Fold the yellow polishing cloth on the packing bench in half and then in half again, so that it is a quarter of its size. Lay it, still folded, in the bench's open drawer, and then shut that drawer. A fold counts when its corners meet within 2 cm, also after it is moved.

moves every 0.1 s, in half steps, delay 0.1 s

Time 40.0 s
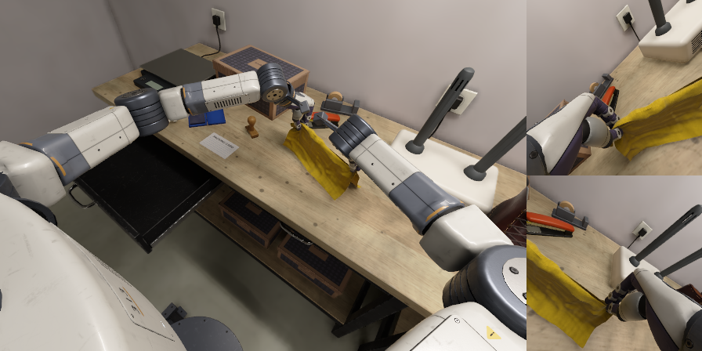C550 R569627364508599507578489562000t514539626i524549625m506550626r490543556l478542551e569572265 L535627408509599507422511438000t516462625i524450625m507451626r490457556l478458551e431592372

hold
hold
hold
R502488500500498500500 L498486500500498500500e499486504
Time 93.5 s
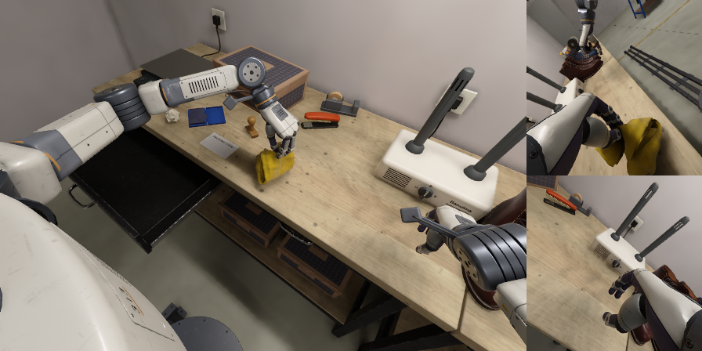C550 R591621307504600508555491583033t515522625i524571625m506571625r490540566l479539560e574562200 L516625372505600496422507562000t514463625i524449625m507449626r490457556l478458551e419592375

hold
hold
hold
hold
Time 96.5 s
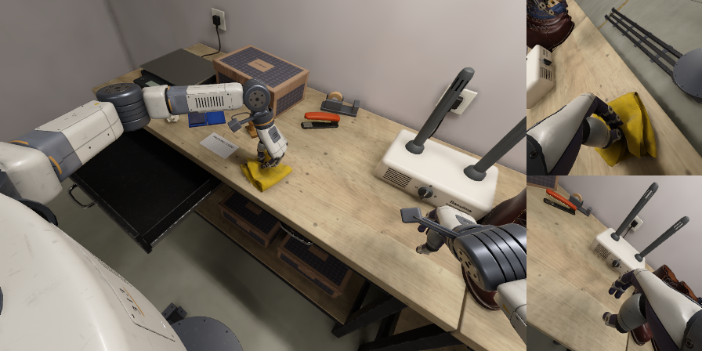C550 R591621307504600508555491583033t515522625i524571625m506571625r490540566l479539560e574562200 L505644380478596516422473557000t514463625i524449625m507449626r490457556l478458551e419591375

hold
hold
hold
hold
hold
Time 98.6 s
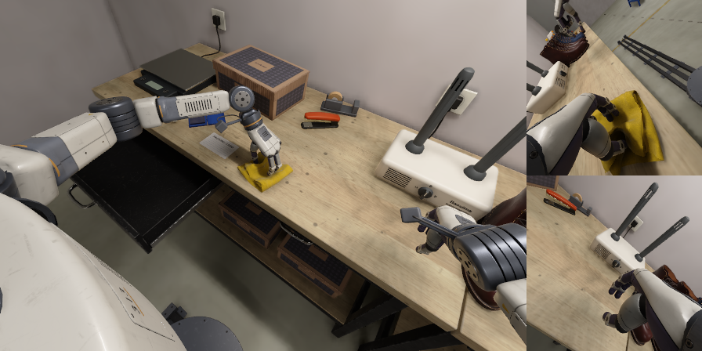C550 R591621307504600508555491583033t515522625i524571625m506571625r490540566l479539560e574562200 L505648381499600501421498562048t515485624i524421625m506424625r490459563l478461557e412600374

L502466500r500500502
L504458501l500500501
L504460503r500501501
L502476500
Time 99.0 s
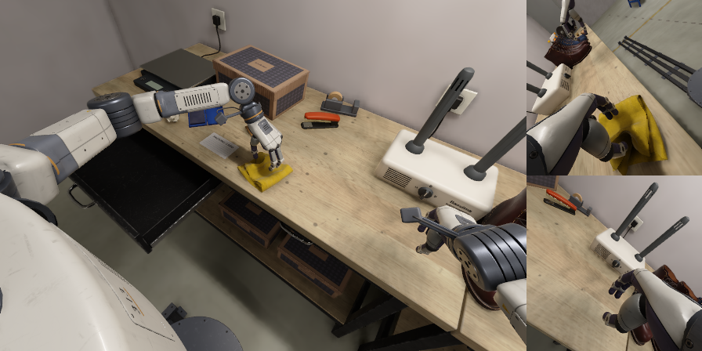C550 R591621307504600508555491583033t515522625i524571625m506571625r490540566l479539560e574562200 L506641382499600501421498562052t515487624i524420625m506420625r490459565l478461559e412597375

L500492500
hold
hold
L509514496500504500500t500495500i500505500m500505500e510496500
L516528491500506500500e517508495
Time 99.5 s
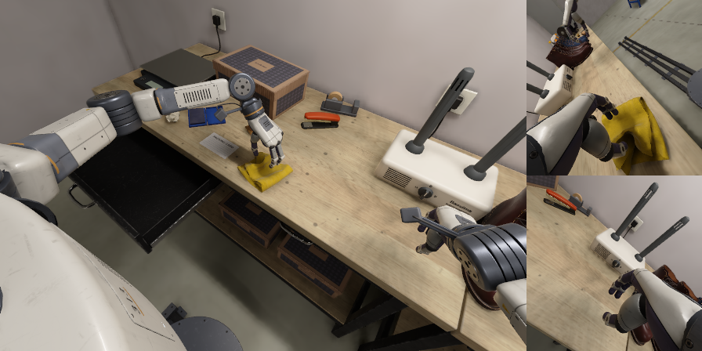C550 R591621307504600508555491583033t515522625i524571625m506571625r490540566l479539560e574562200 L506639382499600501422498562052t515487624i524420625m506420625r490460566l478461559e412596375

L514536490498506500500t500495500i500505500m500505500e516518493
L507538495498504500500t500499500i500501500m500500501e509518494
L500532498t500496500i500502500m500502500r500500499
L498524500t500498500i500502500r500499500
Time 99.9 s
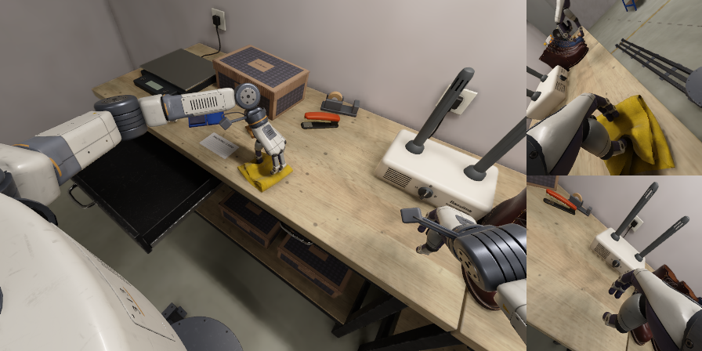C550 R591621307504600508555491583033t515522625i524571625m506571625r490540566l479539560e574562200 L508647380499600500424499565042t515482624i524425625m506425626r490460566l478461559e415598374

L500520500t500496499m500503499
L500518500t501492499i500504500m500505499r500500497l501500498
L500512500t501492499i500504500m500505499r500500497
Li500504499r500500497l501499497
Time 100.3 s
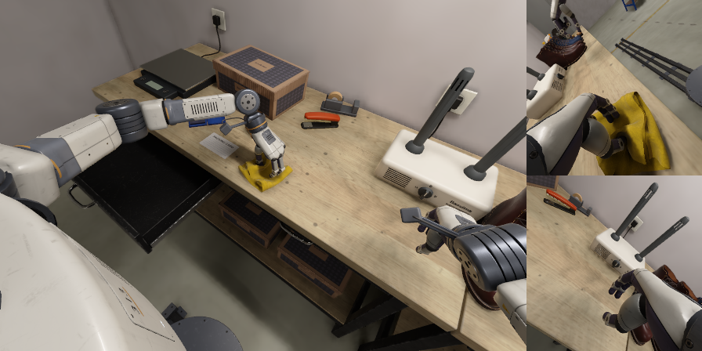C550 R591621307504600508555491583033t515522625i524571625m506571625r490540566l479539560e574562200 L508650380499600500424499565032t515475624i524428625m506430625r490459564l479461558e415600374

Li500503500m500502500r500500497
Lt499500500l500500498
Lt499501500r500499498l500500498
L500500500500500500500l500500499
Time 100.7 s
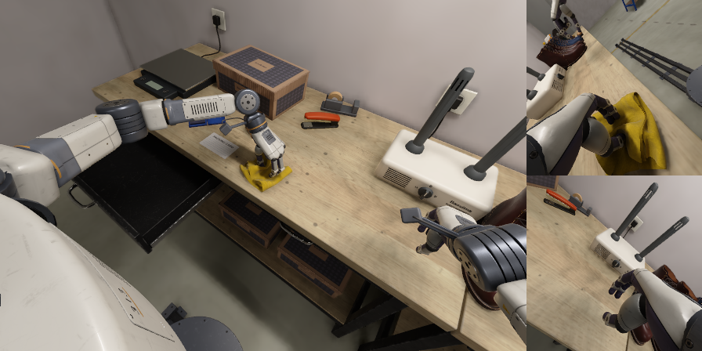C550 R591621307504600508555491583033t515522625i524571625m506571625r490540566l479539560e574562200 L508650380499600500424499565027t515473623i524430625m506432624r490459561l479460555e415600374

Lr500499500
L500502502r500500501l500500501
hold
L500500500r500500501
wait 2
Ll501501501
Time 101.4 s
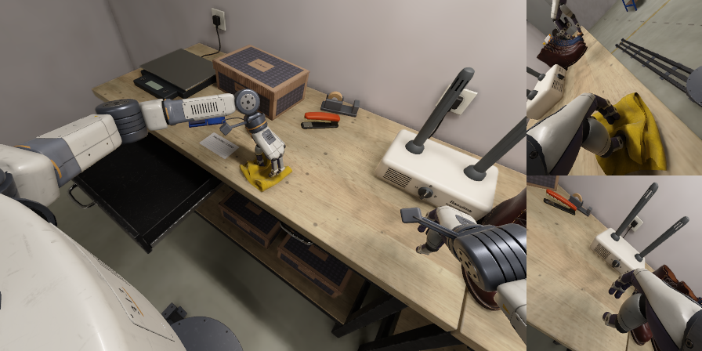C550 R591621307504600508555491583033t515522625i524571625m506571625r490540566l479539560e574562200 L508650380499600500424499565027t515473623i524431625m506432624r490459561l478460556e415600374

hold
Lt500502501i500499500m500498501r500501501
Lt500509501i500493500m500492501r500500502l500500502
Lt500515501i500487500m500486501
Lt500515500i500487500m500486500r500500502l500500502
Lt500512500i500489500m500488500r500500502l500500502
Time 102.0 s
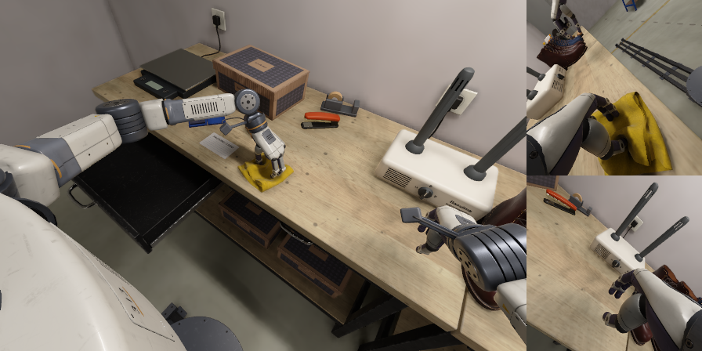C550 R591621307504600508555491583033t515522625i524571625m506571625r490540566l479539560e574562200 L508650380499600500424499565047t515484625i524421625m506422625r490459564l479461558e415600374

Li500495500m500492500
Lt500502500i500499500m500495500r500501501
Lt500499500
Li500501500
Lm500499500
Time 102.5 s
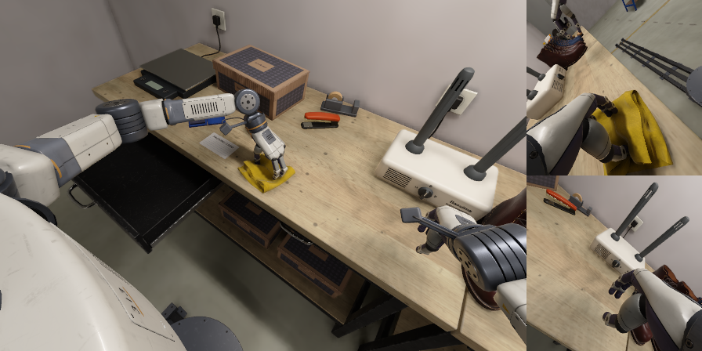C550 R591621307504600508555491583033t515522625i524571625m506571625r490540566l479539560e574562200 L508650380499600500424499565062t515491624i524415625m506414625r490460566l479461560e415600374

hold
Lm500501500
hold
hold
Lm500501500
hold
Lm500502501
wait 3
L498508502t500506500i500493500m500493500
L493514505498500498500m500492500
L493514505t500505500i500495500m500492500
L493514505t500505500m501493500
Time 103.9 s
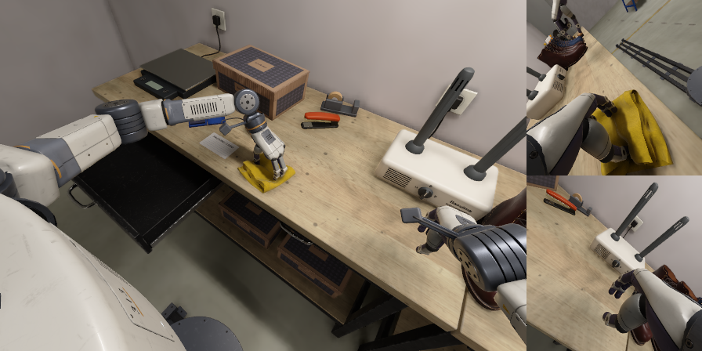C550 R591621307504600508555491583033t515522625i524571625m506571625r490540566l479539560e574562200 L508650380501600500424501565068t515494624i524410625m506412625r490460566l479461560e415601373

L495514505t501506500m501495500
L493514507t501507500
Lt501507500
Lt501508499m500497500
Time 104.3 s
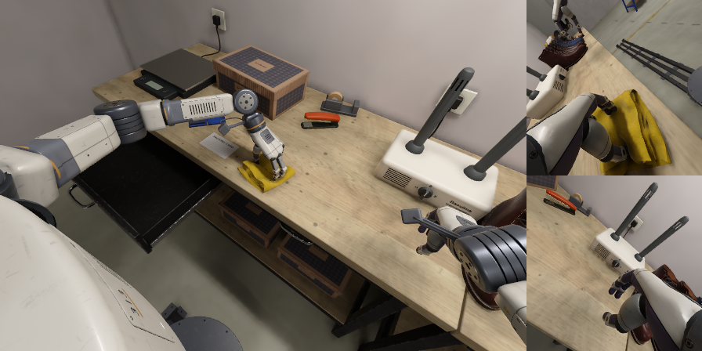C550 R591621306504600508555491583033t515522625i524571625m506571625r490540566l479539560e574562200 L507650380501600500424500565070t514494625i524409625m507408625r490460566l479461560e414601374

Lt502509499
Lt502509499m499497500
Lt502509499
Lt502509499
L495512503t502510499m500497500
L497498504491504494500
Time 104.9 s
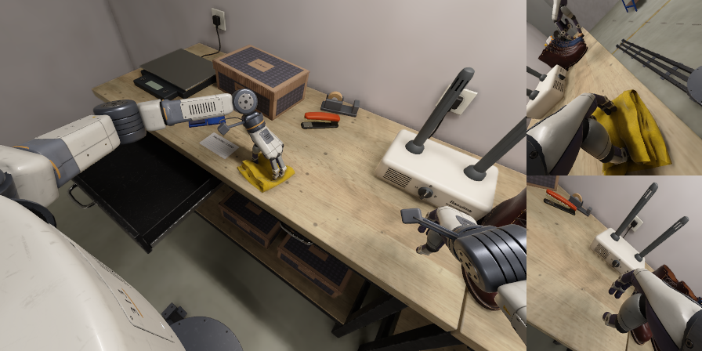C550 R591621307504600508555491583033t515522625i524571625m506571625r490540566l479539560e574562200 L507650381501600500424500565072t515496624i524409625m506408625r490460566l479461560e414601374

L496484501484508487500m500497501
L492480499481508482500m500500501
L487484494483508483500t500495501i500502500m500502500
L482492487488506488500t499487501i500504500m500505499r500499498l500500498
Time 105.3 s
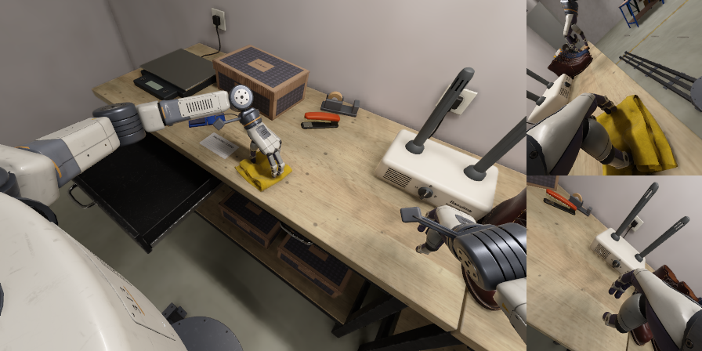C550 R591621307504600508555491583033t515522625i524571625m506571625r490540566l479539560e574562200 L506648380509599490428514568082t516505624i524409625m506406626r490460566l479461560e413603373

L481498480t499486501i500505500m500505499r500500497l501500497
L479500480t499499500i500498500m500501500r500500501l500500501
L479498480l500500502
L478496484
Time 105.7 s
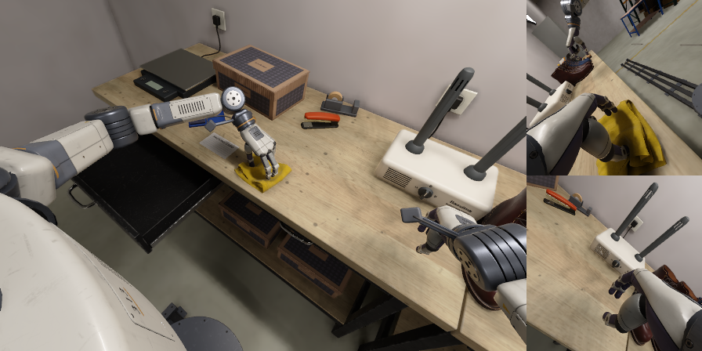C550 R591621307504600508555491583033t515522625i524571625m506571625r490540566l479539560e574562200 L502647376513598486430519569069t515495625i524411625m506410625r491460565l479461559e407605373

L482494487
L489498492
hold
hold
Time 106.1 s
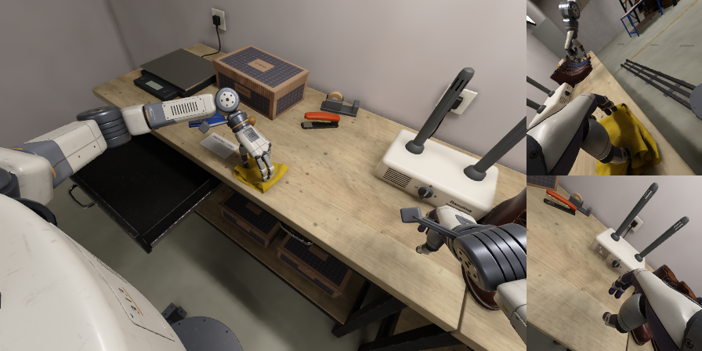C550 R591621307504600508555491583033t515522625i524571625m506571625r490540566l479539560e574562200 L499646374513598486430519569073t515497624i524409625m506409625r490460566l479461560e403605373

hold
L500482502t500495500i500505500m500505500
L497466504500502500500e501478508
L495466507504514501500t500495500i500505500m500505500
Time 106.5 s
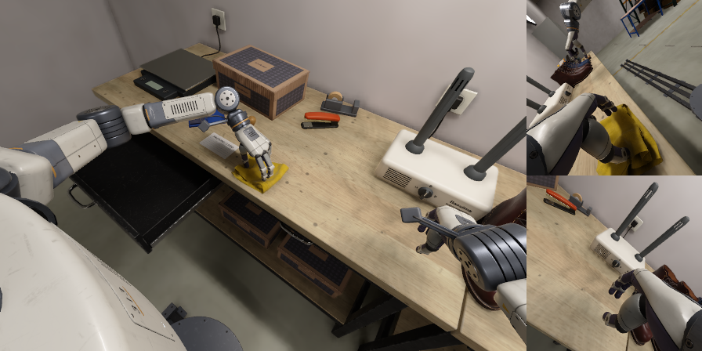C550 R591621307504600508555491583033t515522625i524571625m506571625r490540566l479539560e574562200 L499644374513598486430519569068t515495624i524412625m506412625r490460566l479461560e402605373

L494480509506528501500t500496500i500504500m500504500
L494492511508536501500i500502500m500502500l500500499
L492496513508536503500t500492500i500504500m500504500r500500497l500500498
L491498515508536503500t500499500i500501500m500501500r499500500l501500500
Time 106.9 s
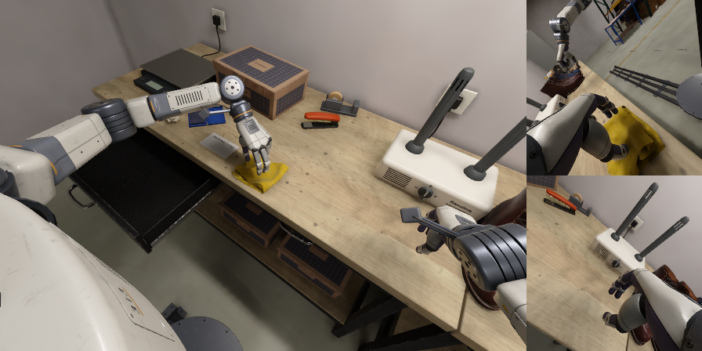C550 R591621307504600508555491583033t515522625i524571625m506571625r490540566l479539560e574562200 L498640376510599488445515582059t515490624i524416625m506416625r490460566l478461559e407601374

L492500513508536503500l500500501
L490500512508536501500t500502500
L489500514508536501500r500500501
L489500514508536503500
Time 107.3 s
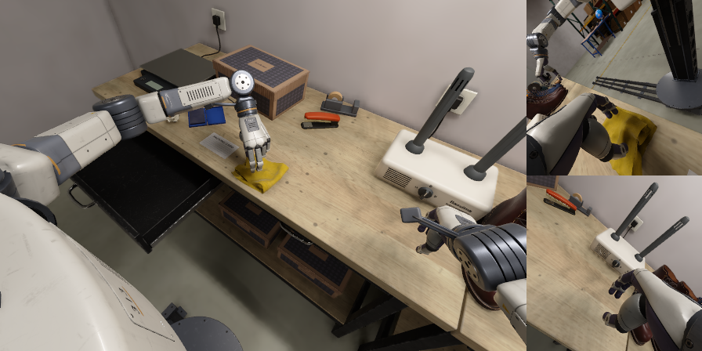C550 R591621307504600508555491583033t515522625i524571625m506571625r490540566l479539560e574562200 L495640379506599492468510594057t515489624i524417625m506417625r490460566l478461560e415598374

L492498513508536503500
L492498513509536504500
L492498513510536502500
L490500512508536501500e525482498
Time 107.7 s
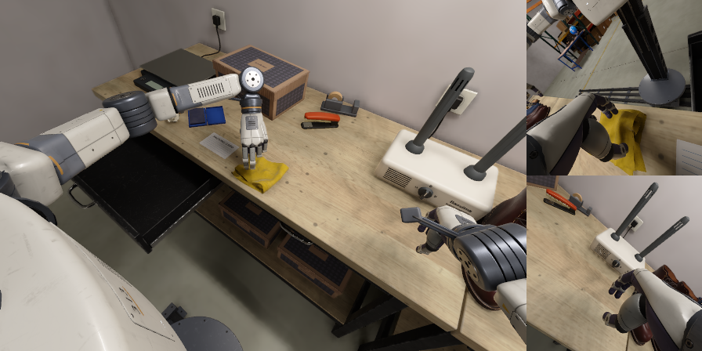C550 R591621307504600508555491583033t515522625i524571625m506571625r490540566l479539560e574562200 L493640382502600497494503600057t515489624i524417625m506417625r490460566l478461560e422595374

L490500512508534503500e525480498
L492500511506528503500e518478499
L495500507504520501500
L497500504502510500500
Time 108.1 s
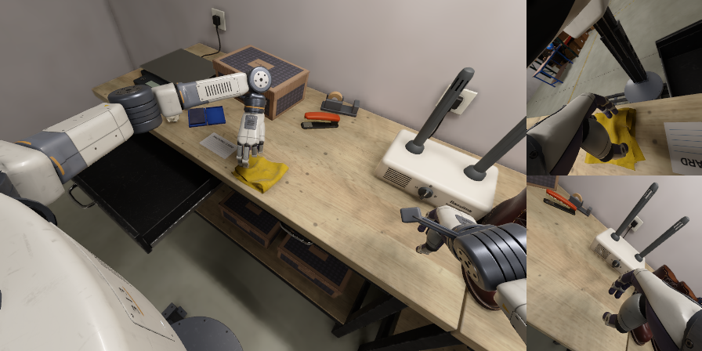C550 R591621307504600508555491583033t515522625i524571625m506571625r490540566l479539560e574562200 L491640385501600501516499599057t515489624i524417625m506417625r490460566l478461560e427591374

hold
L500500500
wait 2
L498512502497496493500
L497522506495490485500
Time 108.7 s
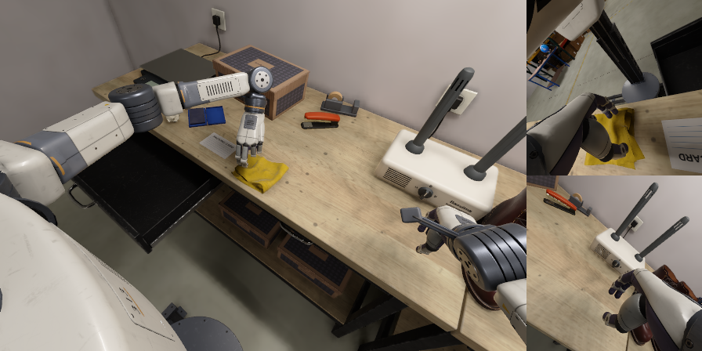C550 R591621307504600508555491583033t515522625i524571625m506571625r490540566l479539560e574562200 L491640385501600502519498598057t515489624i524417625m506417625r490460566l478461560e428590374

L495530507492486478500
L495534505492484476500
L495534503495490483500
L498528500
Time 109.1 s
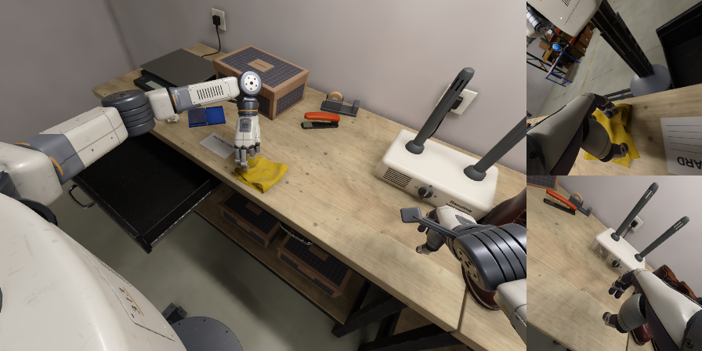C550 R591621307504600508555491583033t515522625i524571625m506571625r490540566l479539560e574562200 L491645386514599497510501599057t515489624i524417625m506417625r490460566l478461560e420596374

L502522498
L502520500
hold
L500508500
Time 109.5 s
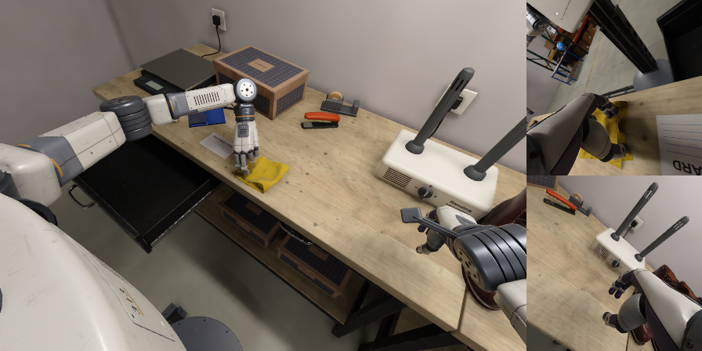C550 R591621307504600508555491583033t515522625i524571625m506571625r490540566l479539560e574562200 L491650386517598497509502600057t515489624i524417625m506417625r490460566l478461560e419598374

hold
hold
hold
L500508502496500501500
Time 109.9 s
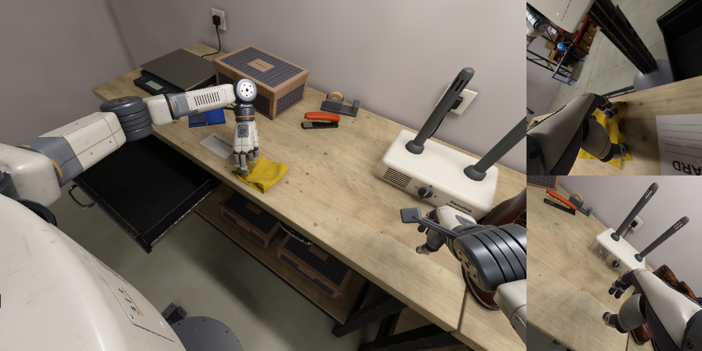C550 R591621307504600508555491583033t515522625i524571625m506571625r490540566l479539560e574562200 L491650386517598496509502600057t515489624i523417625m506417625r490460566l478461560e419598374

L500508502492500501500
L502508502494500501500
hold
hold
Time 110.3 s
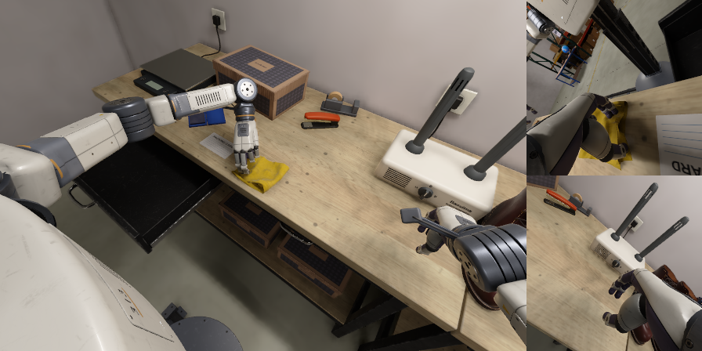C550 R590621307504600508555491583033t515522625i524571625m506571625r490540566l479539560e574562200 L491650386517598493509506599057t515489624i524417625m506417625r490460566l478461560e421599373

hold
L504510501498508502500t500508500i500493500m500493500
L508508503498518502500t500510500
L509510504498524502500t499511500i500495500m500495500
L509510506498524502500t499510500
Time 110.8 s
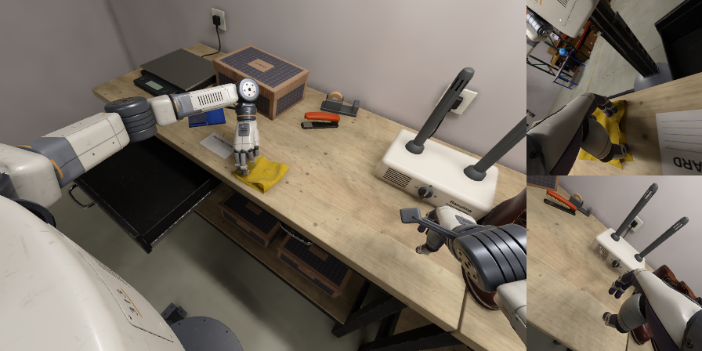C550 R590621307504600508555491583033t515522625i524571625m506571625r490540566l479539560e574562200 L491650386516598492514506599065t516491624i524412625m506412625r490460566l478461560e424598373

L509510506498518502500
L505510505498512502500t499506499
Lt499503500m500501500
L502508500498504500500t500495500i500503500m500503500r500500499l501500499
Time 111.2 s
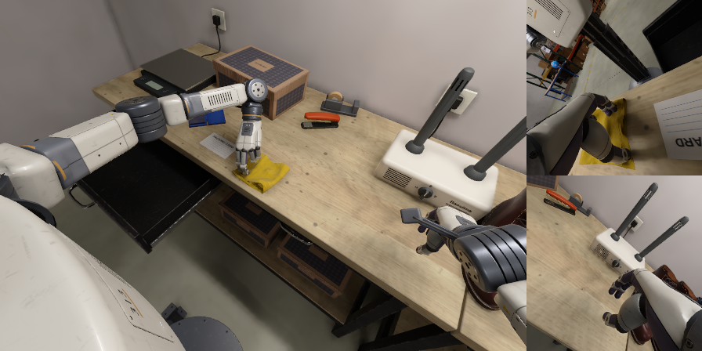C550 R591621307504600508555491583033t515522625i524571625m506571625r490540566l479539560e574562200 L493650387515598490527505596073t515498625i524410625m506411625r490460566l478461560e430597371

L502508500t500490500i500505500m500505499r500500497l501500497
Lt500490500
Lt500490500i500504500m500504500r500500497l501500497
Lt500493500r500500497
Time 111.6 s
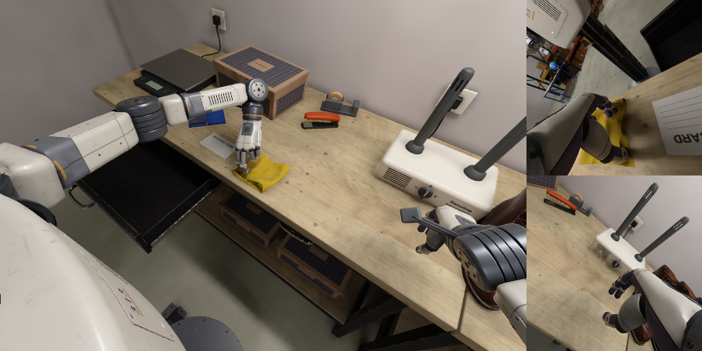C550 R591621307504600508555491583033t515522625i524571625m506571625r490540566l479539560e574562200 L493650388516598491528505596066t515496624i524414625m506415624r490460564l479461557e430596371

Lr500500497l500500498
Li500502500m500501500r500499498l500499498
L500502498t500496500l500499499
L498486500r500499501l500500501
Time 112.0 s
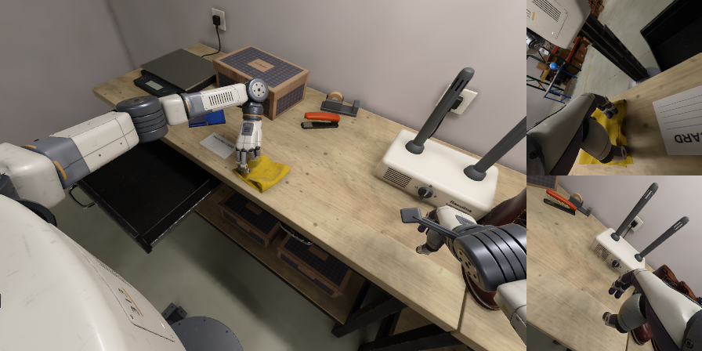C550 R591621307504600508555491583033t515522625i524571625m506571625r490540566l479539560e574562200 L493650387516598490528505596061t515493624i524417625m506418625r490460560l479460554e430596371

L498472500497496504500m500501500r500500502e497482506
L502466500499484506500i500501500r500500502l500501502
L505470497501474506500t500506500i500493500m500492500r500500502
L507476495501468508500r500500502l500500502
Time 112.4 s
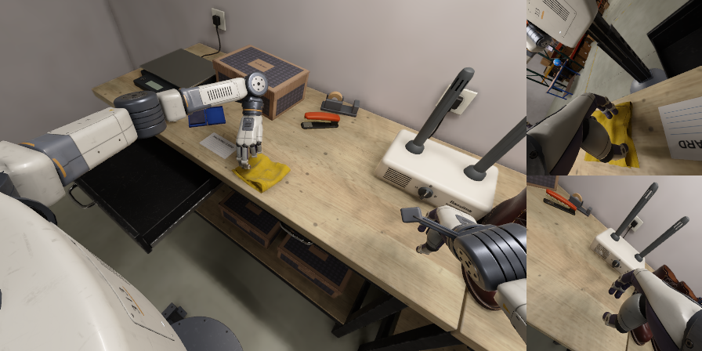C550 R591621307504600508555491583033t515522625i524571625m506571625r490540566l479539560e574562200 L493645387513599491521506598057t515490624i524418625m506418625r490459562l478460556e429594372

L511480494503466509500r500500502
L516486491503466509500r500500502l500500502
L516490489503466509500r500500502
L519492487501466508500l501500501
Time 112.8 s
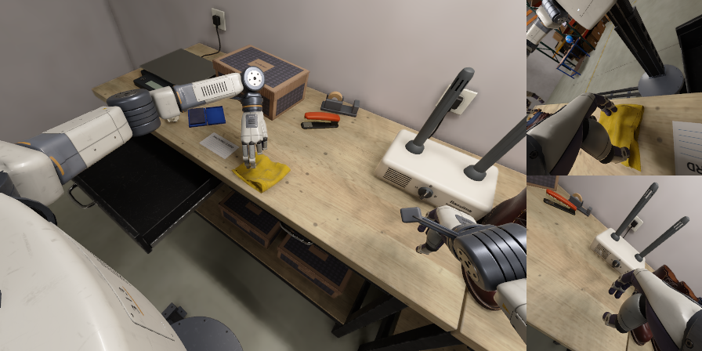C550 R591621307504600508555491583033t515522625i524571625m506571625r490540566l479539560e574562200 L495641386509599495496505600070t515496624i524411625m506410625r490460565l478461559e425594373

L520494489503464507500
L520496489503466507500e485496505
L520496489503466509500
L521496487501466508500
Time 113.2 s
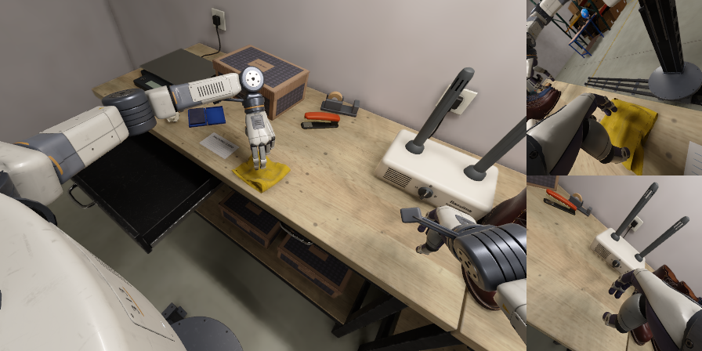C550 R591621307504600508555491583033t515522625i524571625m506571625r490540566l479539560e574562200 L499640383504600498471503596070t515496624i524411625m506410625r490459566l479460559e422594374

L518498489503468507500
L516498491503474507500
L511498494501482504500
hold
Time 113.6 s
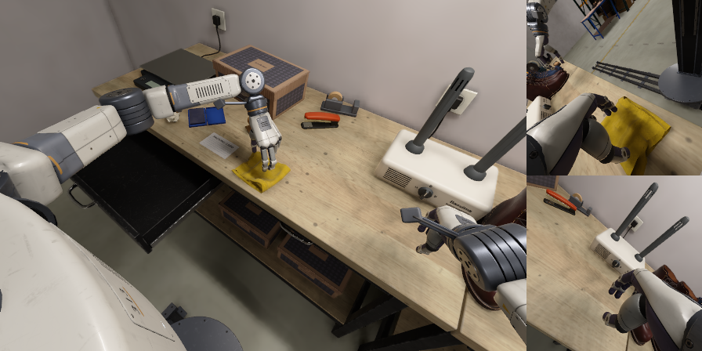C550 R591621307504600508555491583033t515522625i524571625m506571625r490540566l479539560e574562200 L503639381498600500452499588070t515496624i524411625m506410625r490459566l479460559e421594375

hold
L496502509493496495500t500497500i500502500m500502500
L493502519486492489500t500487500i500512500m500512500
L489502528480490484500
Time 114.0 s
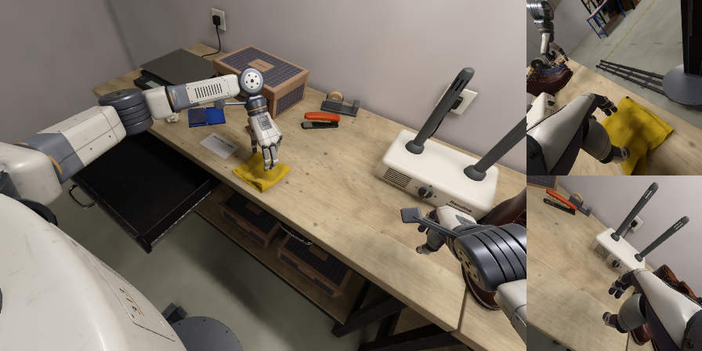C550 R591621307504600508555491583033t515522625i524571625m506571625r490540566l479539560e574562200 L503639382500600497448503585067t515494624i524412625m506412625r490459566l479460559e420594375

L488500534475488479500t500488500i500512500m500512500
L487502536473486479500t500501500i500501500m500500501
L487502536473486479500t500496500i500502500m500502500r500500499l500500499
L488506534473486479500t500498500i500504500m500505500r500501500l500501501
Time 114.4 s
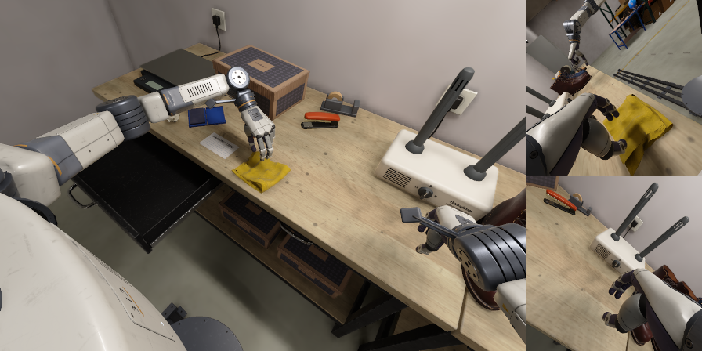C550 R591621307504600508555491583033t515522625i524571625m506571625r490540566l479539560e574562200 L501639389515597480443525578046t515484624i524424626m506422626r490459566l479460559e417598374

L488508534473486479500t500496500m500505500
L491518529477488482500t500499500i500501500m500501500r500500501l500500501
L493528525480490484500t500495499i500502499m500501499r500499500l500500499
L497530516t500497500i500501500m500502500l500499500
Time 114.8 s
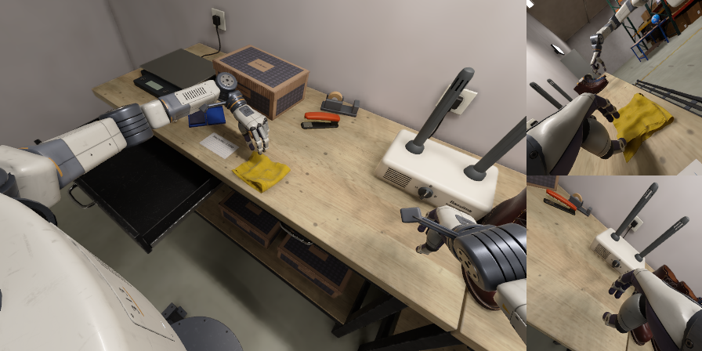C550 R591621307504600508555491583033t515522625i524571625m506571625r490540566l479539560e574562200 L499642395531588466441547566038t515480624i524428626m506427625r490460566l479461560e417603372

L501528506496498497500t500497500i500503500m500502500l500500499
L502522500t500494499i500504499m500504499r500500497l500499498
L502520500t500501500i500499500m500501500r500501500l501500500
Lt500502500i500498500r500500501
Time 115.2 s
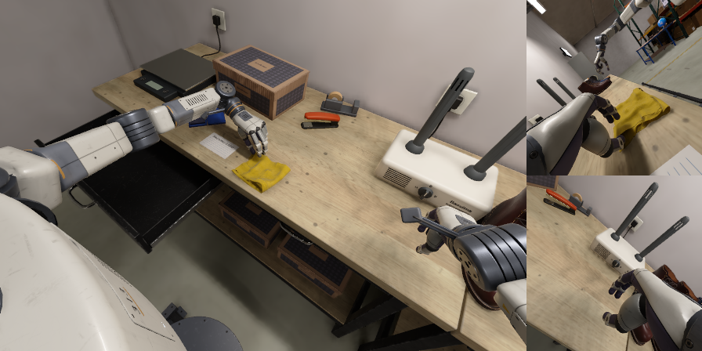C550 R591621307504600508555491583033t515522625i524571625m506571625r490540566l479539560e574562200 L499647396534586463441550563028t515474624i524432625m506430624r490459564l478460558e421605371

L504504501t500503501l500500501
L507502497m500499500l500500501
L509502494t499503501
L512502492
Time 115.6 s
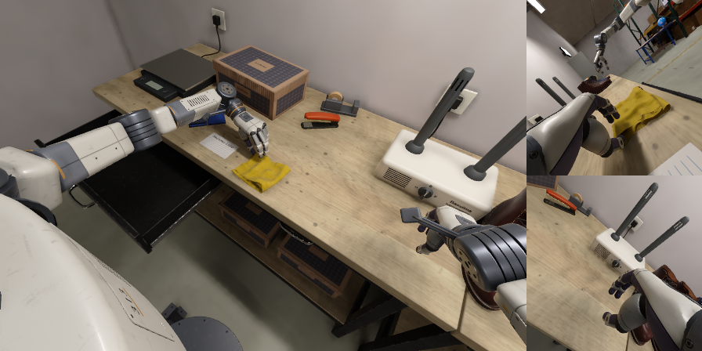C550 R591621307504600508555491583033t515522625i524571625m506571625r490540566l479539560e574562200 L500648396534586463441550563031t515475624i524429625m506429625r490460566l479461560e423605370

L511504494t499504500
L509504497
hold
Lt500504501
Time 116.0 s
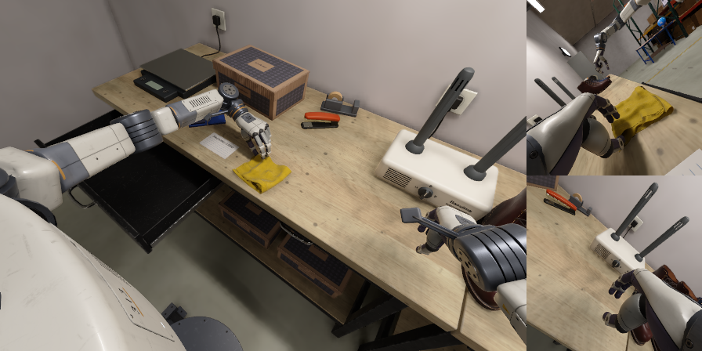C550 R591621307504600508555491583033t515522625i524571625m506571625r490540566l479539560e574562200 L502648395534587463441550563032t515476624i524429625m506429625r490459566l479461560e424606370

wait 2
L500486498503500505500t500518500i500487500m500487500e484490507
L501470496508498510500t500534498i500475500m500475500e467482514
L506458489516496515500t500532497m500477500
L516458477520496522500t500512499i500488500
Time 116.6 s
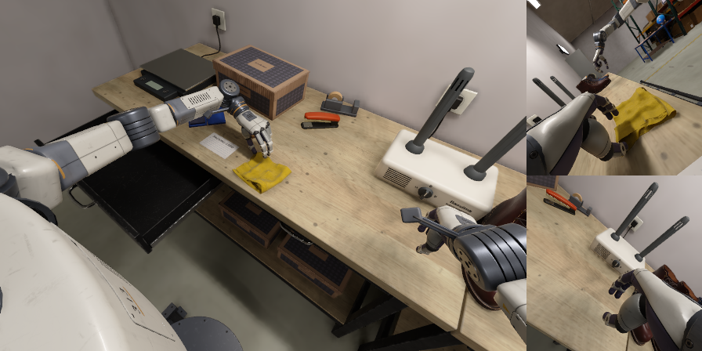C550 R591621307504600508555491583033t515522625i524571625m506571625r490540566l479539560e574562200 L502645395531589466439546565064t515494625i524416626m506416625r490459566l479461560e421604371

L528470466524496525500t500498501i500496500m500496500
L540486460526494525500t500494502
L542496459526494525500t500496501
L540498458524496525500
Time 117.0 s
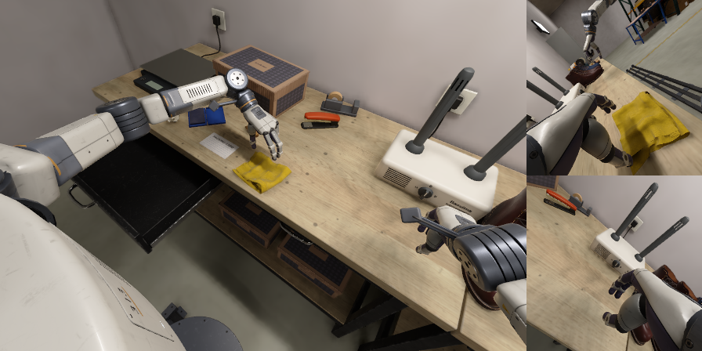C550 R591621307504600508555491583033t515522625i524571625m506571625r490540566l479539560e574562200 L507639389516597482431524568087t515505624i524403625m506403625r490459566l479461560e417599374

L535500462522496522500
L530500469519496518500e526472503
L517500483510498510500
hold
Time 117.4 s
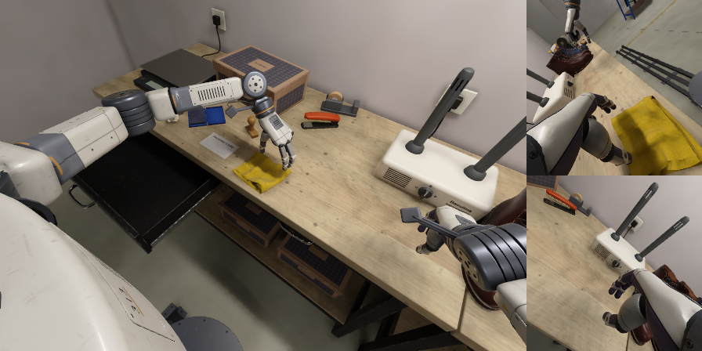C550 R591621307504600508555491583033t515522625i524571625m506571625r490540566l479539560e574562200 L514639382500600499427501568085t515503625i524403625m506403625r490459566l479461560e422594374

L500500500500500500500
hold
hold
L500510500
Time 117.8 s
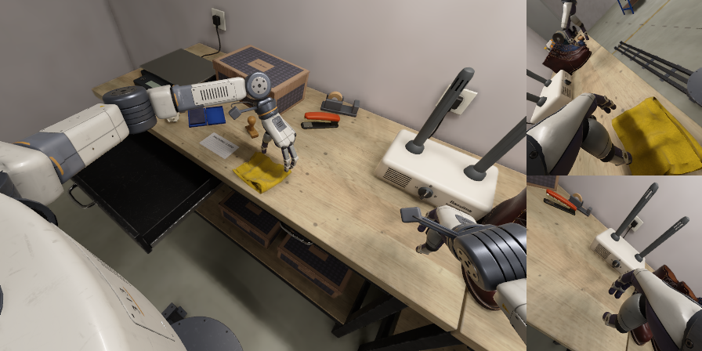C550 R591621307504600508555491583033t515522625i524571625m506571625r490540566l479539560e574562200 L515639381499600501426499568085t515503625i524403625m506403625r490459566l479461560e423592374

L500520500
L498524502
L495522503
L493522507
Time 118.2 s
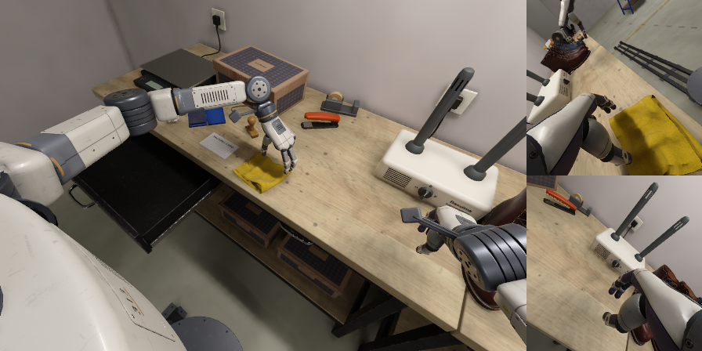C550 R591621307504600508555491583033t515522625i524571625m506571625r490540566l479539560e574562200 L514642381499600500427499568085t515503625i524403625m506403625r490459566l479461560e423594374

L490520508
L490518510
L490516510
L490516510
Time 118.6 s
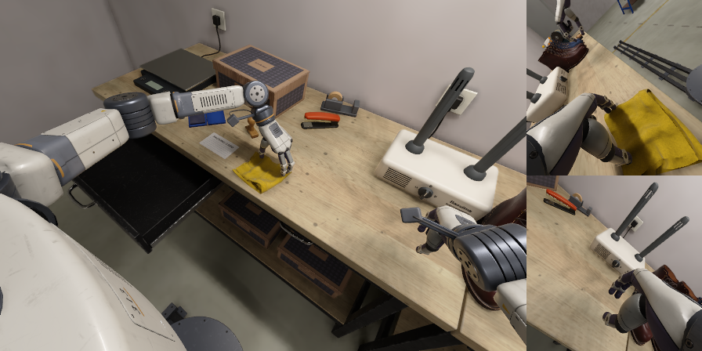C550 R591621307504600508555491583033t515522625i524571625m506571625r490540566l479539560e574562200 L513647383499600500426499568085t515503625i524403625m506403625r490459566l479461560e422596374

L490518508
L493518507
L495516505
L498510502
